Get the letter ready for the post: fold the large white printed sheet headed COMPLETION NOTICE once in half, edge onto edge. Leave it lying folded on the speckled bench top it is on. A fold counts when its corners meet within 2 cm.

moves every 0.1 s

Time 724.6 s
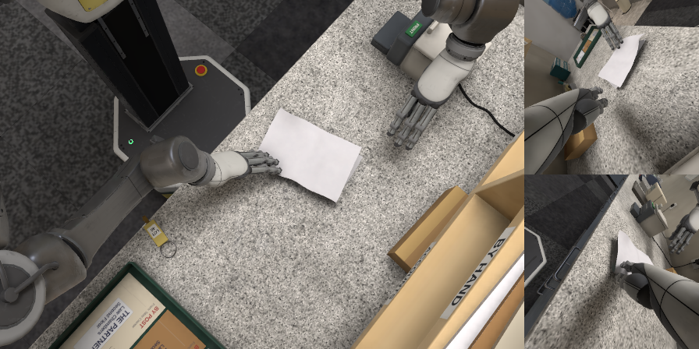C577 R475726299499594466583520553040t530605601i529655604m505665610r481656605e414620245 L580707340532594491568484572037t530395601i529345605m505338615r481344605e557648444

R499495501
R499495501
R499495500
R499495500
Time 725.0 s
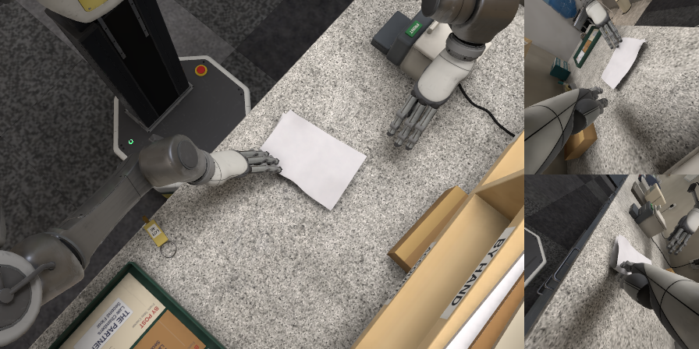C577 R475724299499594466583520553040t530605601i529655604m505665610r481656605e414618245 L580707340532594491568484572037t530395601i529345605m505338615r481344605e557648444

R499494501
R499493501
R499493500e505491501
R499494500e505492501
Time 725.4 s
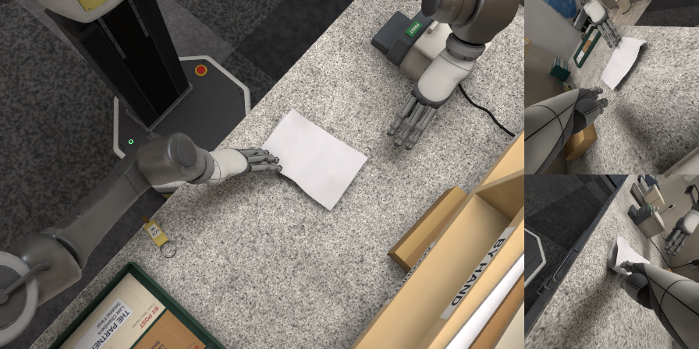C577 R475722299499594466583520553040t530605601i529655604m505665610r481656605e415615245 L580707340532594491568484572037t530395601i529345605m505338615r481344605e557648444

R499496500e501496500
hold
hold
hold
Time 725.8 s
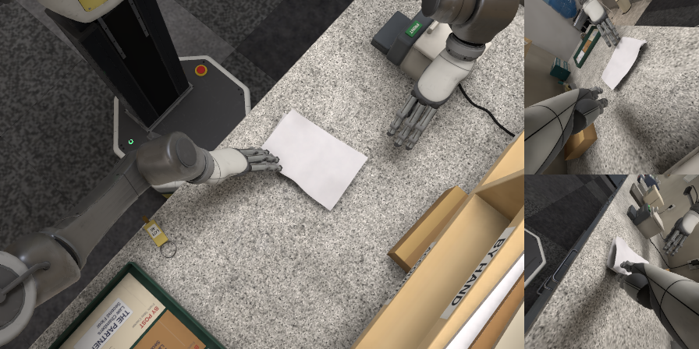C577 R475721299499594466583520553040t530605601i529655604m505665610r481656605e415614245 L580707340532594491568484572037t530395601i529345605m505338615r481344605e557648444

R499488500 L483496508501493499500
R498478499 L467493515502486498500
R496476498 L459492518501483497500
R494480496 L458494516501483497500
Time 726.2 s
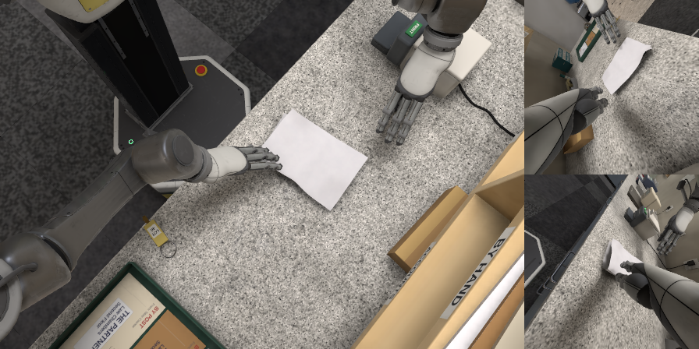C577 R474714298499594466583520553040t530605601i529655604m505665610r481656605e413609245 L570705345535594498555481582037t530395601i529345605m505338615r481344605e555649451

R493485492500498500500 L459496513502483498500
R492489489500496500500 L460497511502483498500
R487492484500495500500 L459498509502483498500
R482493480500494500500e476480499 L459498508501483497500
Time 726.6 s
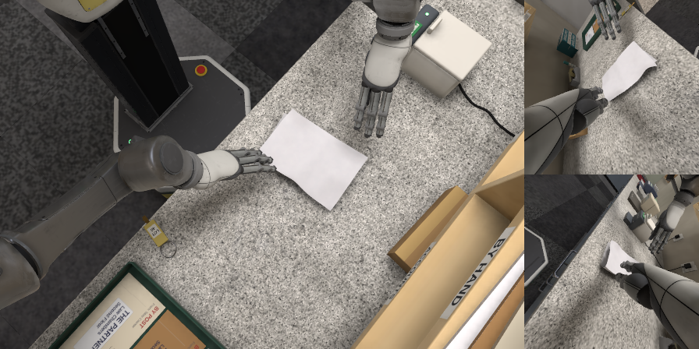C577 R471709293501594466580520557040t530605601i529655604m505665610r481656605e405602244 L553704350537592510532478592037t530395601i529345605m505338615r481344605e551657455

R476494475500494500500e470479500 L459498508501483497500
R472495470499494501500e464481501 L458499507502484498500
R469497466500494501500e459484503 L455500504501484499500
R470498465500494500500e462485505 L451502501501484500500
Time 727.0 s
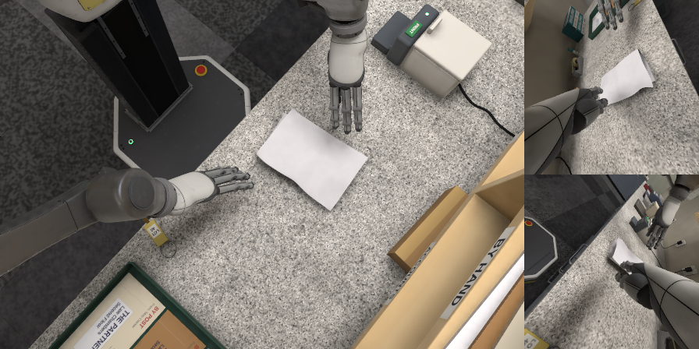C577 R460707281504594466574520564040t530605601i529655604m505665610r481656605e389594244 L535704353536591519508476597037t530395601i529345605m505338615r481344605e545668449

R480499477 L447505499501484500500
R492499492 L445506497501484500500
L447508496501484500500
L451509496500484500500
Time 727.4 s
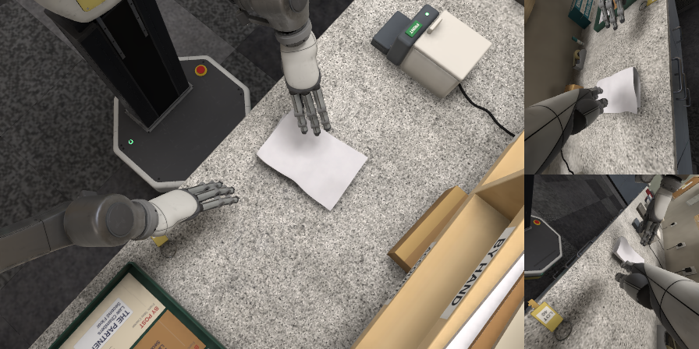C577 R455707275506594466572520566040t530605601i529655604m505665610r481656605e383592245 L513706352530591528485476596037t530395601i529345605m505338615r481344605e533684434

L457509496500484500500e478519463
L465509496500485500500e516483458
L480511497501488500500e531468465
L494513500501491500500e521477481
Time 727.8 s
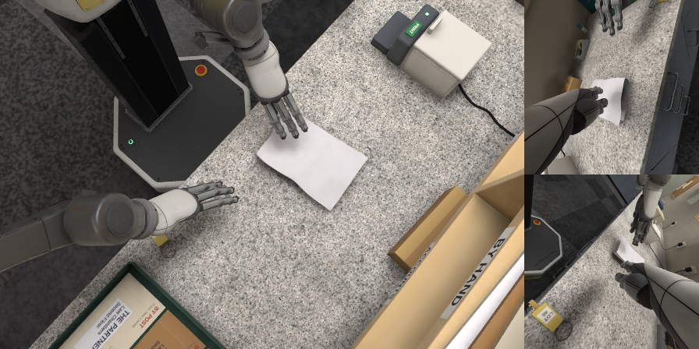C577 R455707275505594466572520566040t530605601i529655604m505665610r481656605e383591245 L498710350524591534464476590037t530395601i529345605m505338615r481344605e534682419

L499515501500495501500e507493496
L500516502500498501500e501500504
L499518502e499502507
L500518502
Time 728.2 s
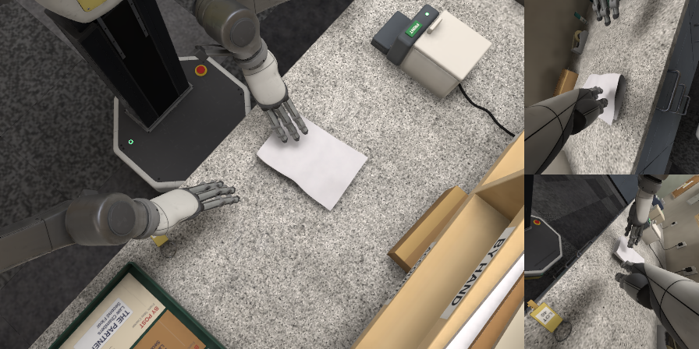C577 R455707275505594466572520566040t530605601i529655604m505665610r481656605e383591245 L498718350522591536460475588037t530395601i529345605m505338615r481344605e536681419

L500516501
L500513501
L499510500
L498508499
